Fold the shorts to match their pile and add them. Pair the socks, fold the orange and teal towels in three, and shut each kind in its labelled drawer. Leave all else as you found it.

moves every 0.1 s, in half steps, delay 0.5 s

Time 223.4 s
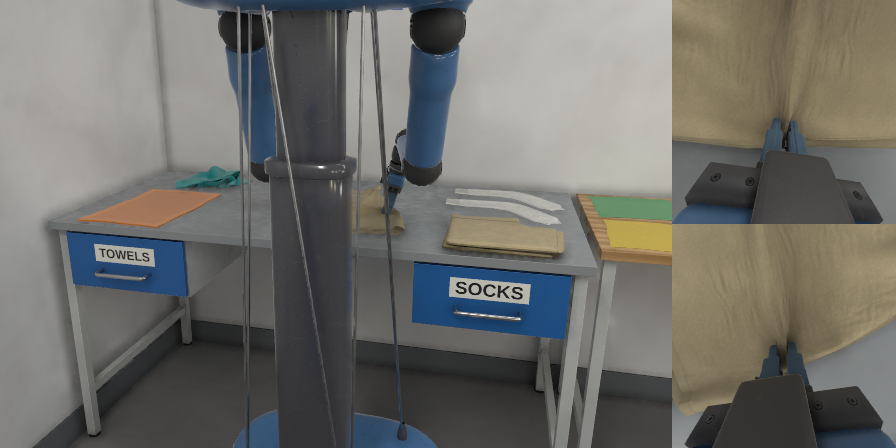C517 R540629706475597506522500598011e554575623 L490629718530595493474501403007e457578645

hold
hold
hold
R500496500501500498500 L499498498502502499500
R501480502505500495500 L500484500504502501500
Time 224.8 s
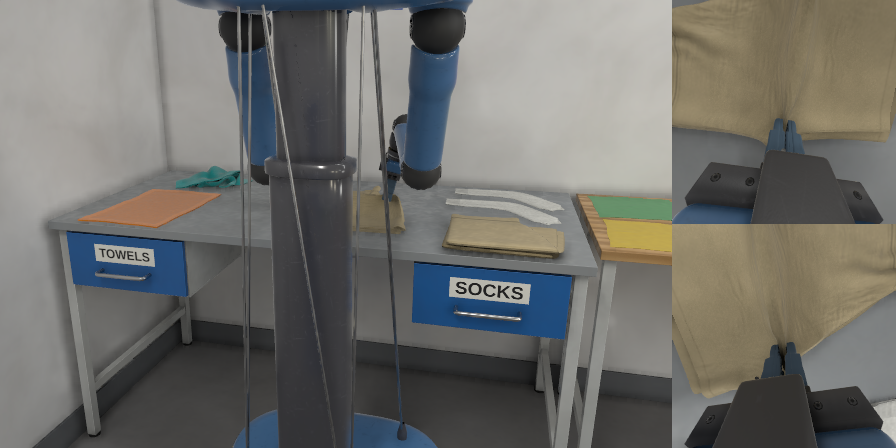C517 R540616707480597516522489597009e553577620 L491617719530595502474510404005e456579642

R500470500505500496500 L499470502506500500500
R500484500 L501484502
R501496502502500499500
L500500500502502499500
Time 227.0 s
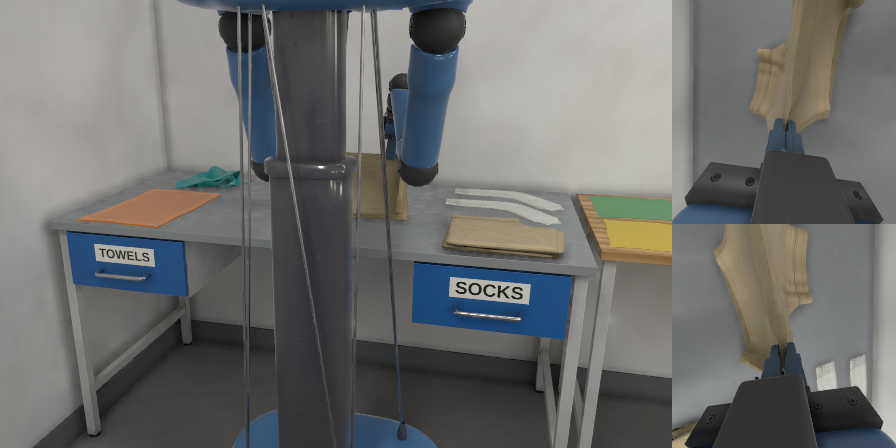C517 R542584711490592537523466591009e552575623 L493585724529592526475533409005e458577645

R536456517512500497500 L538454518512500499500
R546458516512500497500 L546458516512500497500
R554460516512500497500 L555462518512500497500
R563464516510500497500 L561464518512500497500
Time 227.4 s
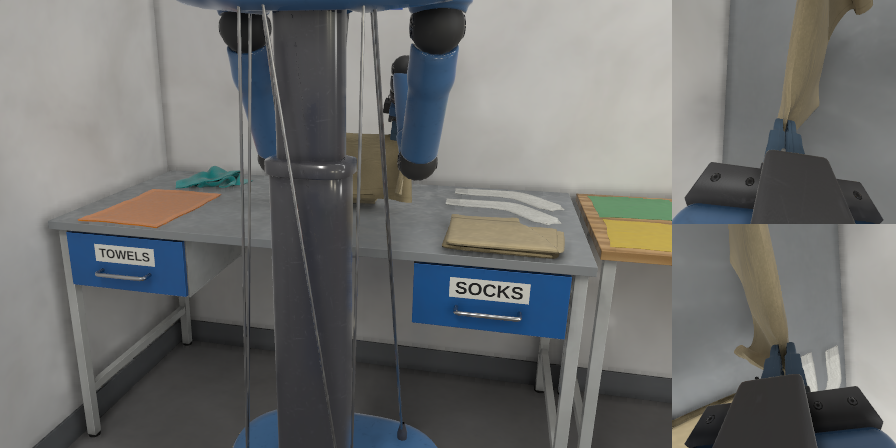C517 R547570715495588547524456587009e552572628 L498571728529588538476545414005e462575650

R569466516510500497500 L569466516512500497500
R571472516509502495500 L571472516510500497500
R559480511509502495500 L558480513508500498500
R541488507506500498500 L540486510506500498500
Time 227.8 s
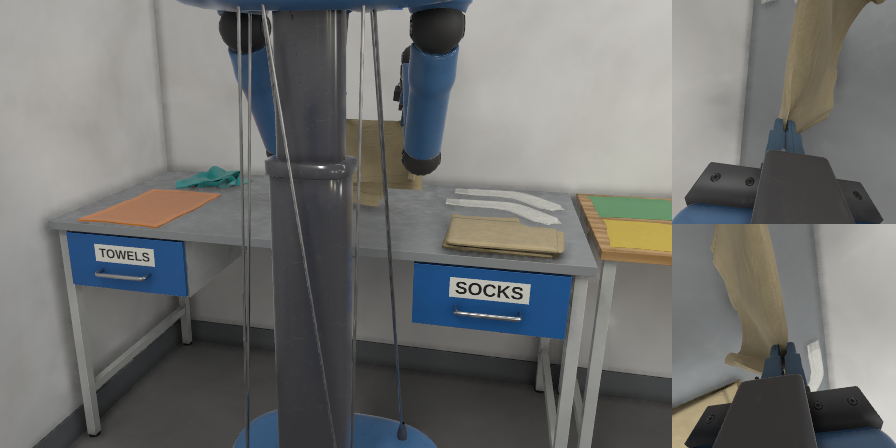C517 R556561719497584554523448582009e555570632 L506561732530584545477552418005e467571655

R519494503 L518492503504500499500
R504496501
L498500499
R499498498
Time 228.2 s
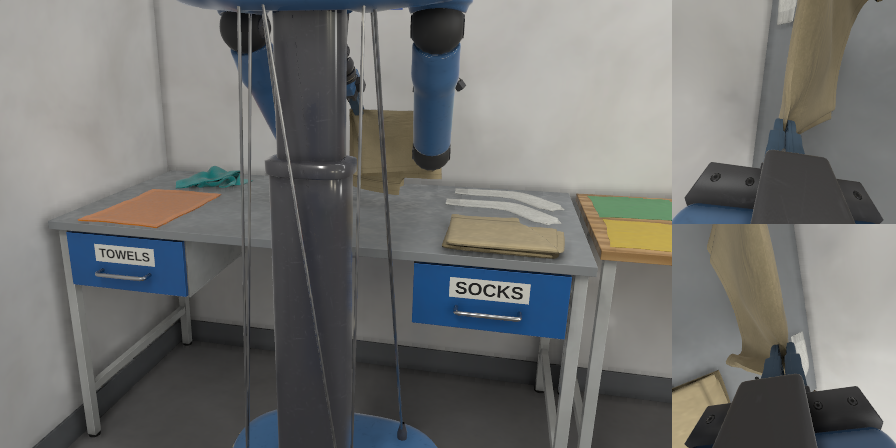C517 R571554723499580560522441578009e562568635 L522555736532580551478558422005e475567659

hold
hold
R501498498
L499498498
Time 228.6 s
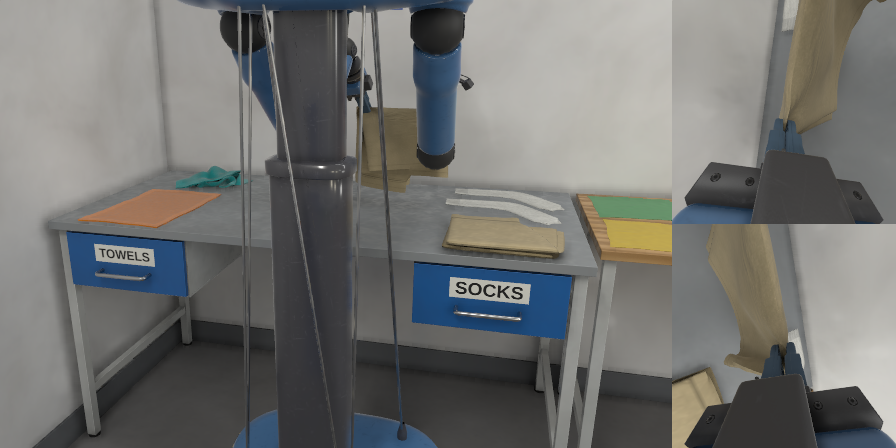C517 R575554724499579561521440577009e564567636 L526554737532579552479560423005e478566660

hold
hold
hold
hold
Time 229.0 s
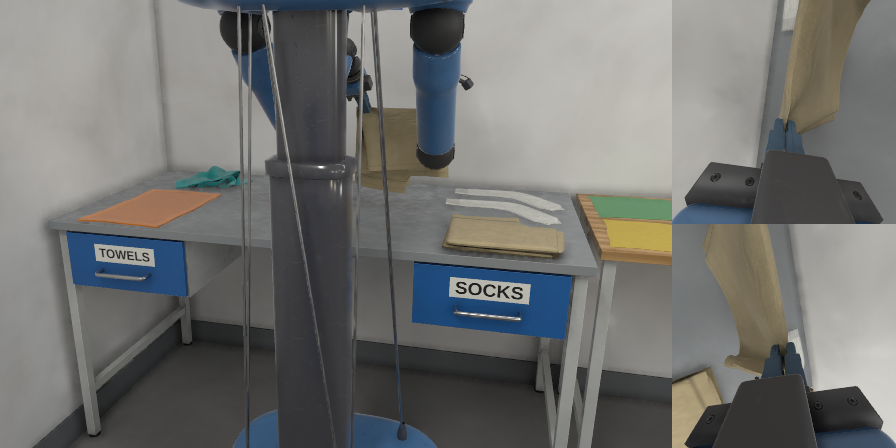C517 R575554723499579561521440577009e564567636 L526554737532579552479560423005e478566659

hold
B500498500
B498493500
B496486500
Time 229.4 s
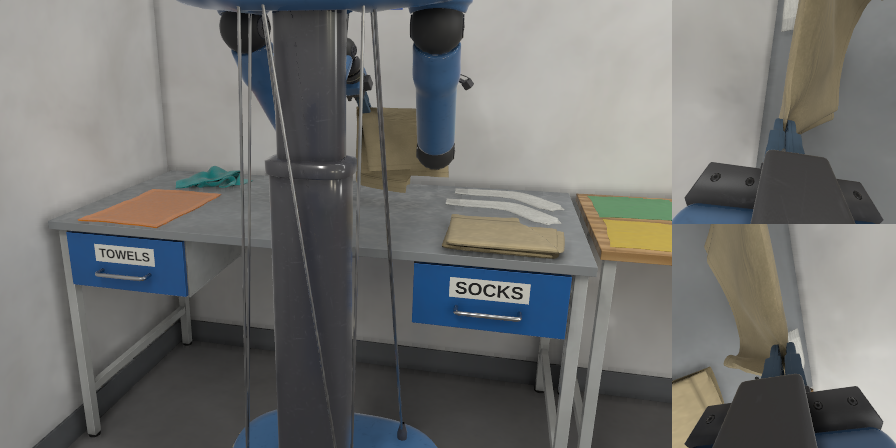C517 R575553723499579561521440577009e565567636 L525554737532579552479560423005e478566659

B494478500
B493471500
B491465500
B490459500
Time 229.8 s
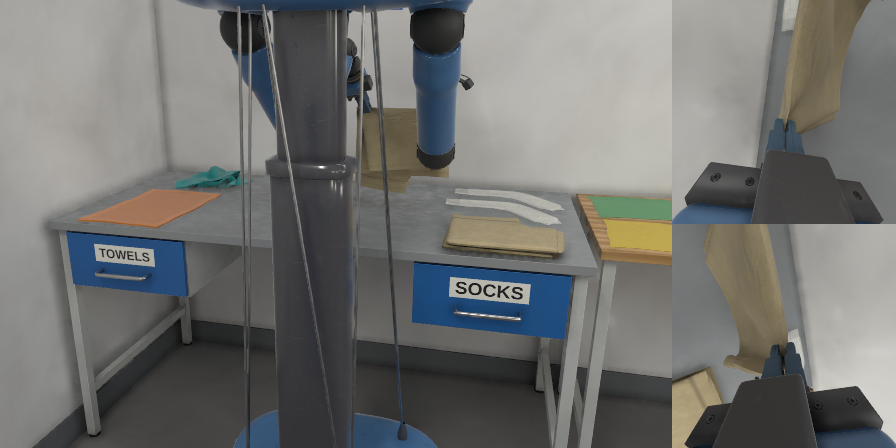C517 R575553723499579561521440577009e565567635 L526554737532579552479560423005e478566659

B489455500
B488452500
B487450500
B486448500
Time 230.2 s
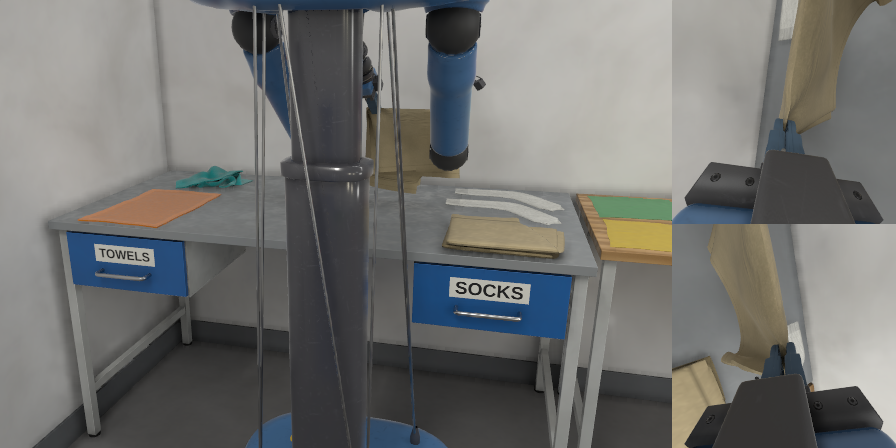C517 R584553718499579561521440577009e573567631 L535554732532579552479560423005e486566655

B486447500
B487448500
B487450500
B488452500
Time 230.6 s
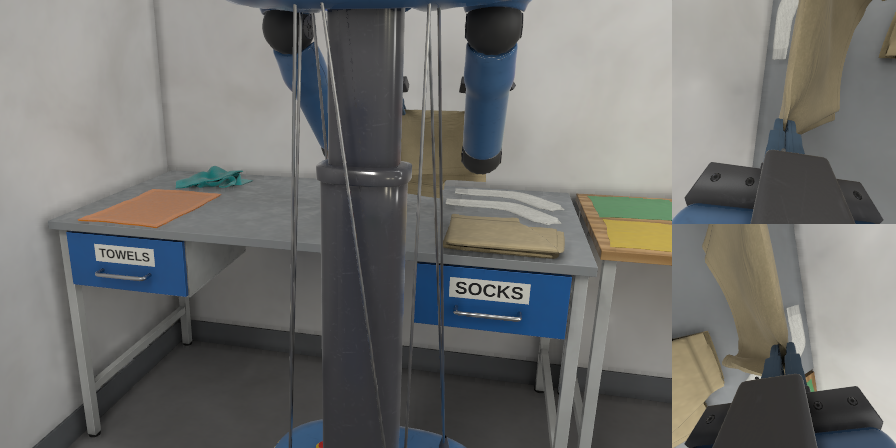C517 R600554709499579561521440577009e590567621 L551554723532579552479560423005e504566645

B489456501
B490460501
B491466500
B492472500
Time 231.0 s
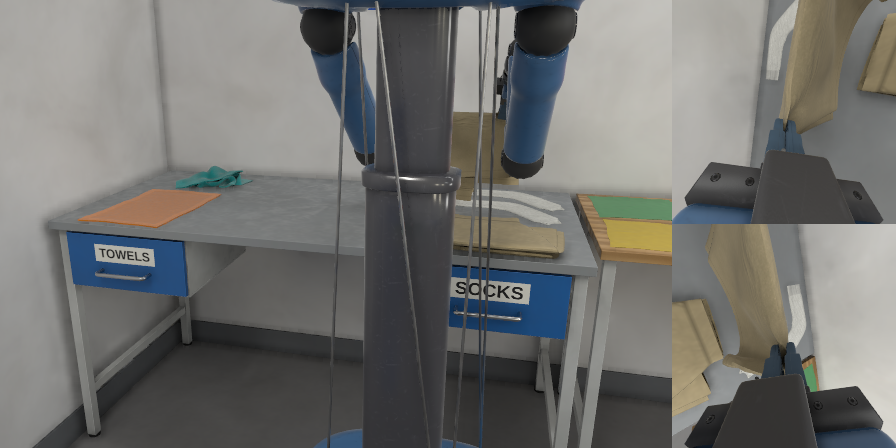C517 R624553695499579562521440577009e611567609 L575554709532579552479560423005e525566633

B494479500
L494498502 B496485500
B499493500
hold
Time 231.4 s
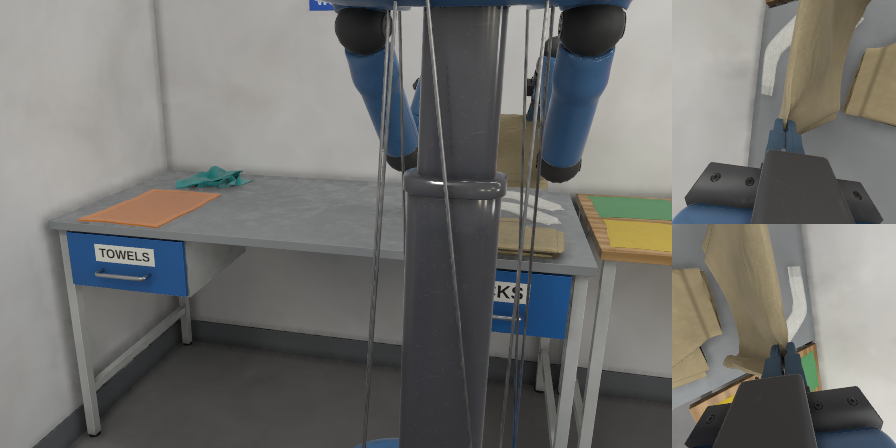C517 R641554685499579561521440577009e629567599 L592554699532579552479560423005e543566622

hold
hold
hold
hold
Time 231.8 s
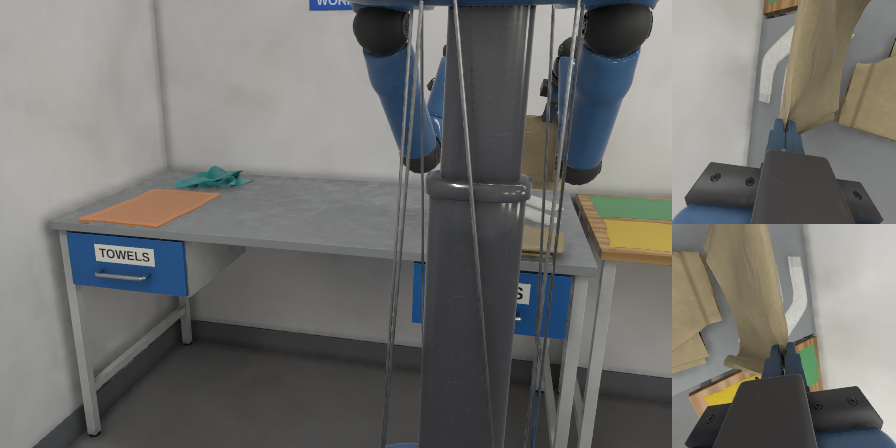C517 R649553681499579562521440577009e638567593 L600554694532579552479560423005e552566617

hold
hold
hold
hold
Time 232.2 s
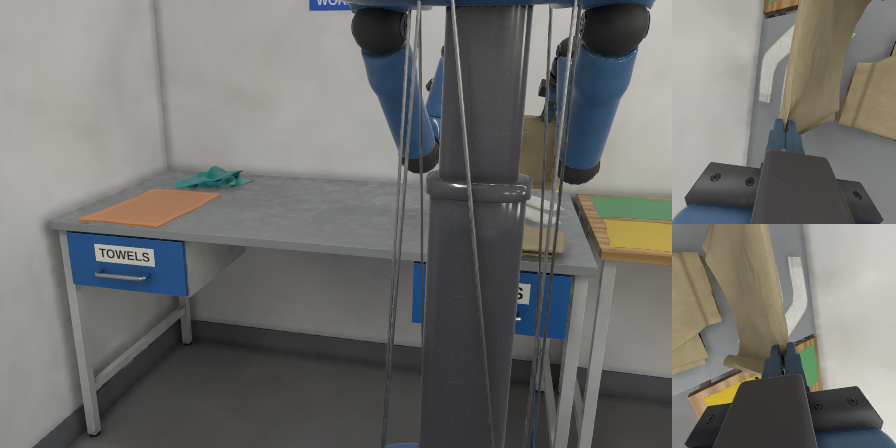C517 R648554682499579561521440577009e639567593 L599554695532579552479560423005e552566617

hold
hold
hold
hold
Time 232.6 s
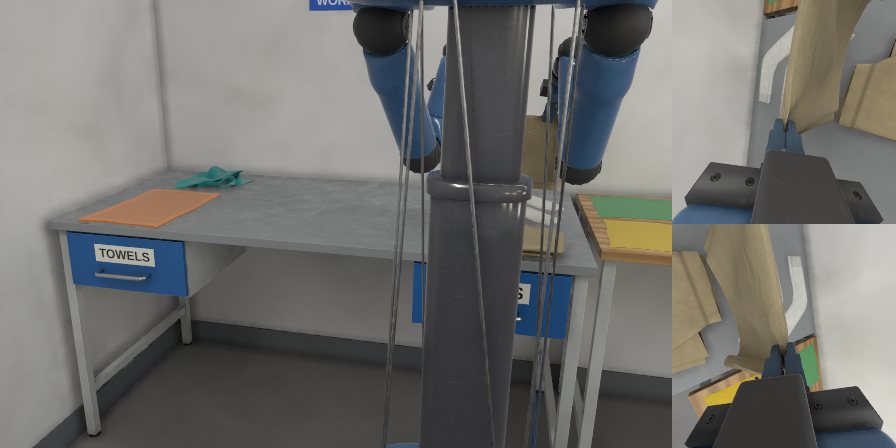C517 R649553681499579561521440577009e639567593 L600554695532579552479560423005e552566617

hold
hold
hold
hold
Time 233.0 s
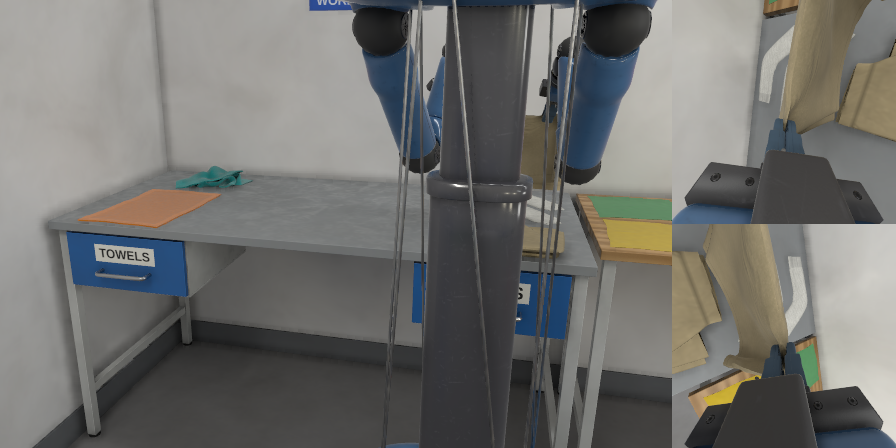C517 R649553681499579561521440577009e639567593 L599554695532579552479560423005e552566617

hold
hold
hold
hold
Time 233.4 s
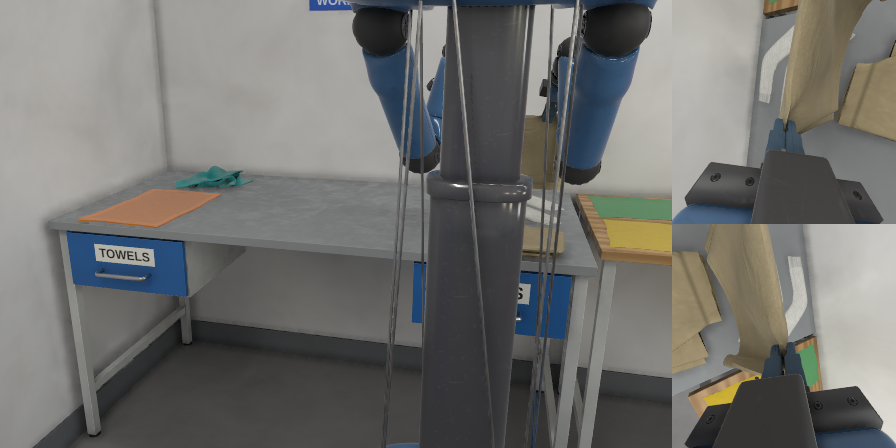C517 R649553681499579561521440577009e639567593 L599554695532579552479560423005e552566617

hold
hold
hold
R505512496 L503512497
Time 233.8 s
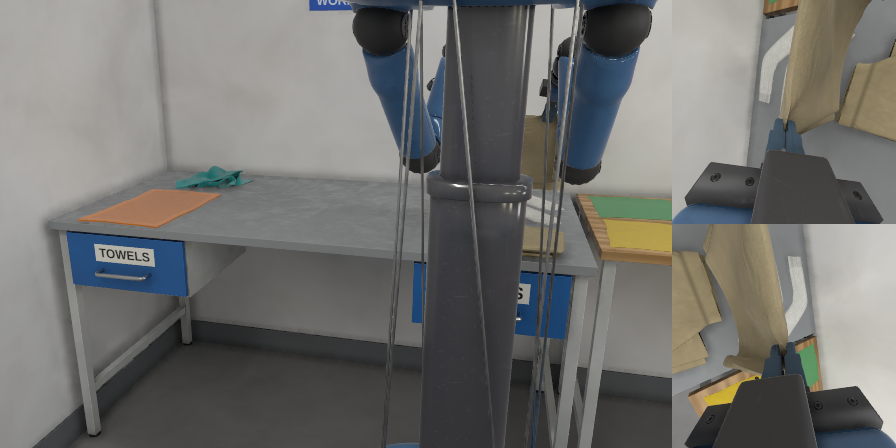C517 R649553681499579561521440577009e639567593 L600554695532579552479560423005e552566617

R511526495 L507526496
R514540492 L511538493
R516546489502500499500 L512544490502500499500
R514548484 L510546485
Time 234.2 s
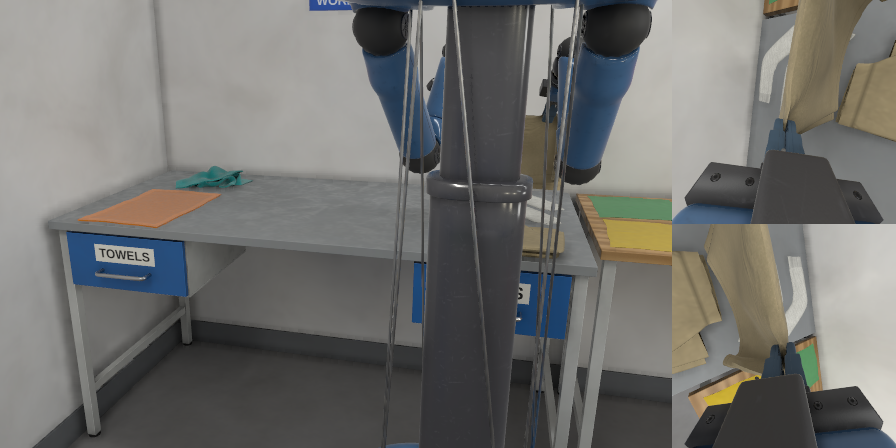C517 R649553681499579561521440577009e639567593 L599554695532579552479560423005e552566617

R510546476 L508544477
R506544467 L504544468
R503544460 L501544460
R500542454 L498542455
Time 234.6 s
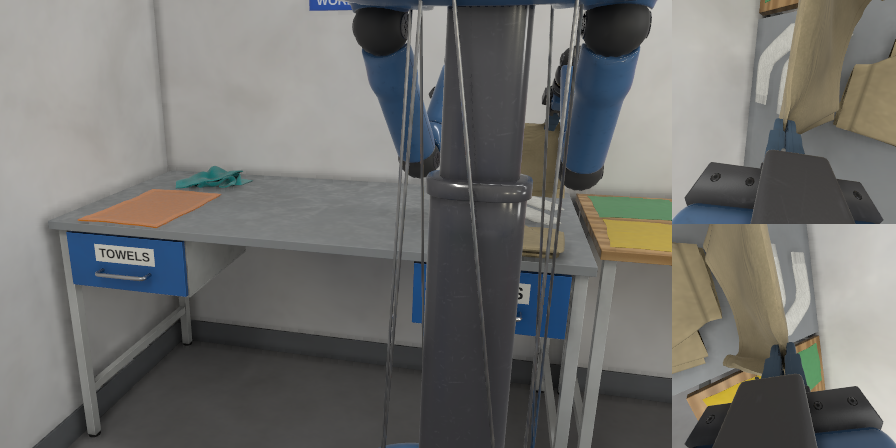C517 R651561680499579561521440577009e639570590 L602561694532579552479560423005e552568614

R496540455 L496540455
R491538459 L491538459
R487538460 L486538463
R481536462 L481536462
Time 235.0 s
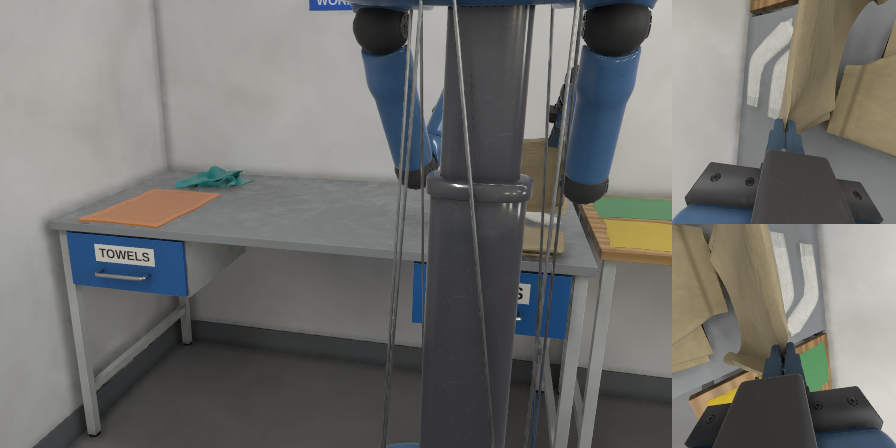C517 R653571675499579562521440577008e638575580 L603571688532579552479560423005e549573606

R477534463 L477534461502500499500
R475534461 L473532462
R472532460502500499500 L473532462
R470532459 L472532460
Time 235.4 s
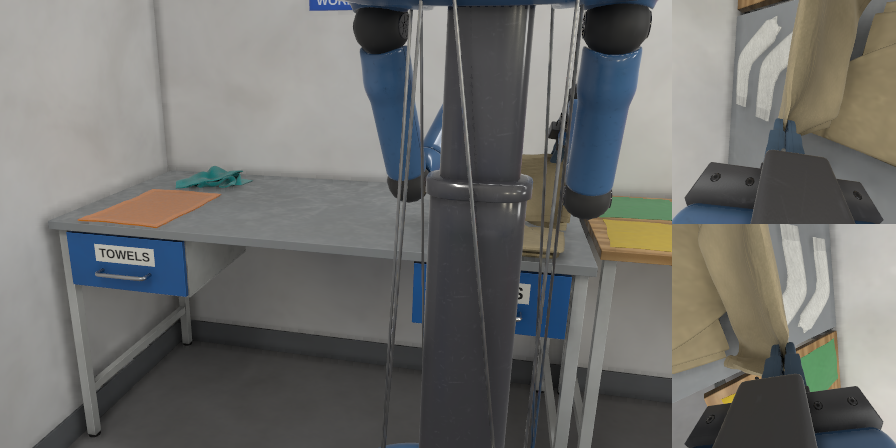C517 R652580665499578562521439577008e635580567 L602580679532579553479560423005e543578596

R472532458 L470532459
R474532459 L472532458502500499500
R474532459 L474532459
R478532458 L478530458
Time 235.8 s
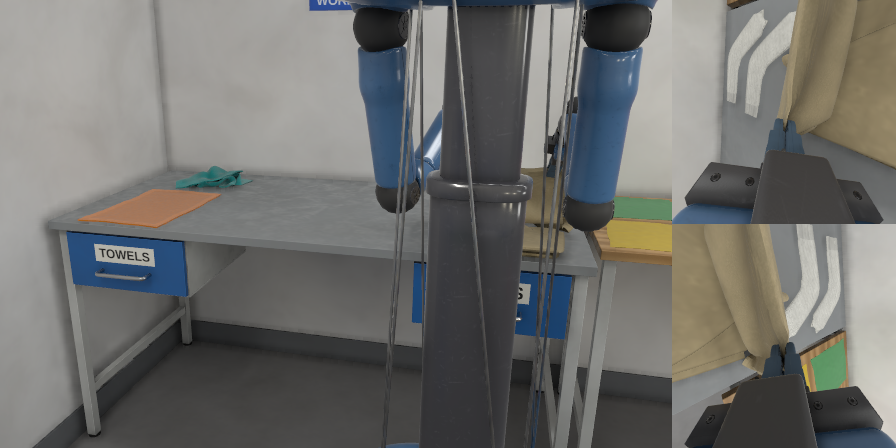C517 R647588657499578562521439577008e631583555 L597588670533578553479561423005e536582586

R481532455502500499500 L482532457
R486530456 L486532456502500499500
R488532456 L488532456
R488532456502500499500 L485532454502500501500
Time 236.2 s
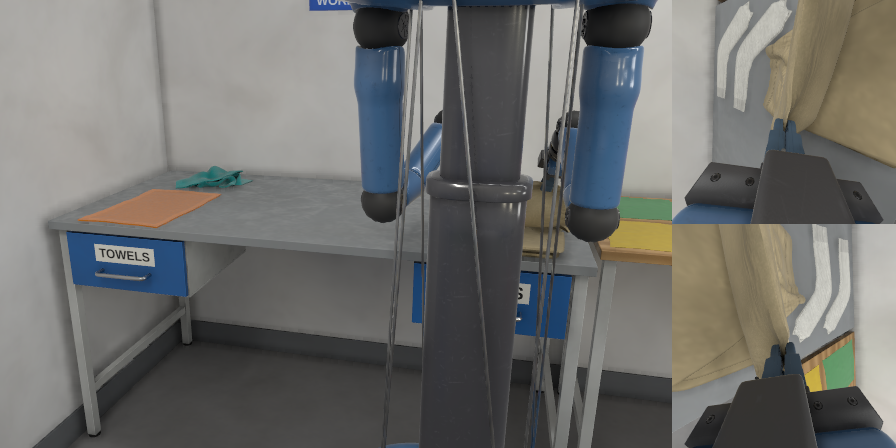C517 R640595647499578563521439576008e628584541 L591596661533578553479561424005e527584574

R487532454 L485532454
R487532454 L488530456502500499500
R487530454502500499500 L488530456
R489530453 L487530454502500499500
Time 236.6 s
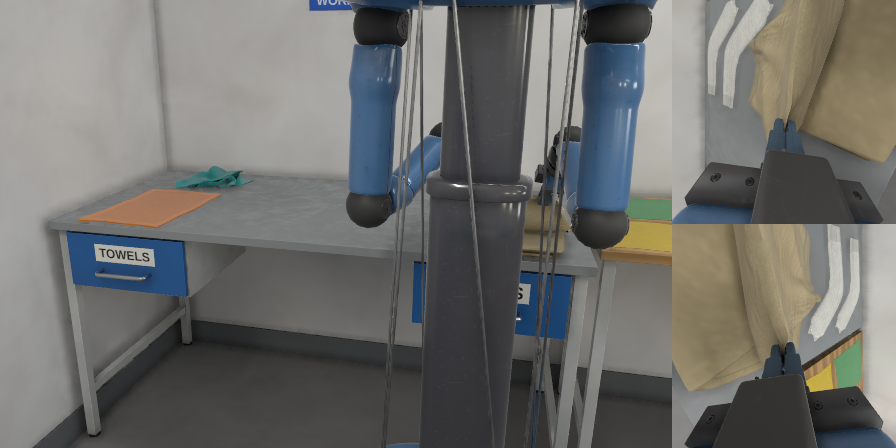C517 R637603638500577563521438576008e626582527 L587603651533578554479562424005e519583564

R489532453 L489532451504498499500
R489532453502500499500 L489532451
R490530455 L488530456
R492524463 L490524465
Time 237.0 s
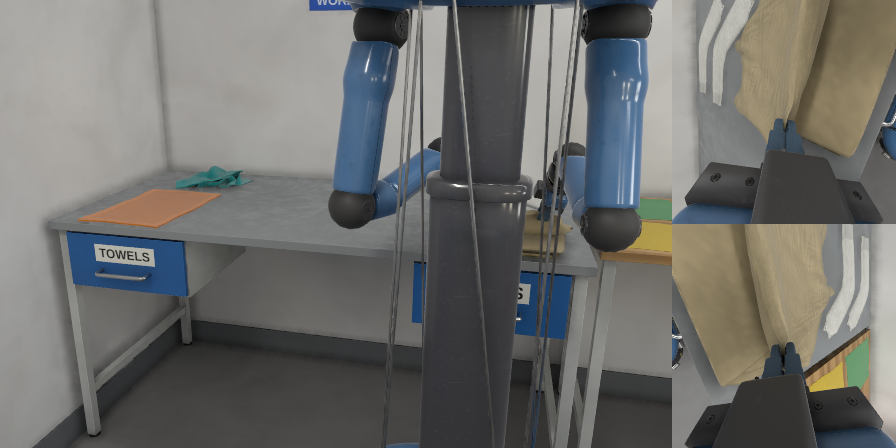C517 R634610628500577564521437575008e625579513 L584610641533577555479563425005e509581556

R493516475500500500500 L493516475500502500500
R496508487 L496508487
hold
hold
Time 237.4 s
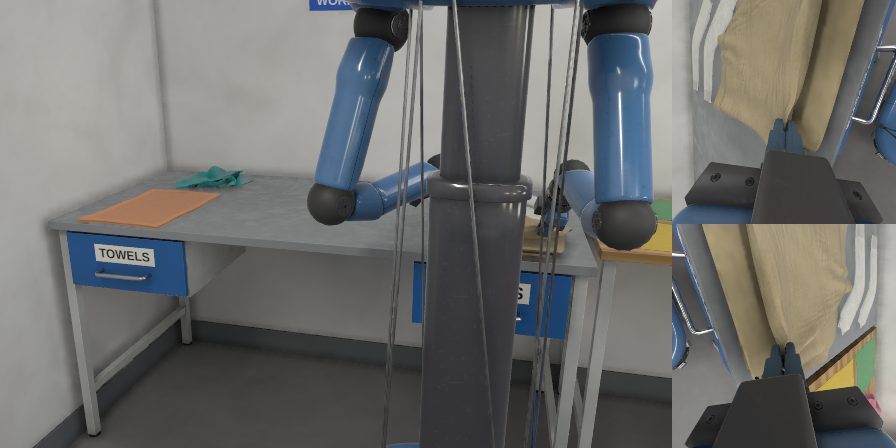C517 R631617617500576565520436574008e625574501 L582617631533576557480564426005e499578551

hold
R501500496 L498504494
R500502492 L497504490498498501500
R501502487 L496504487
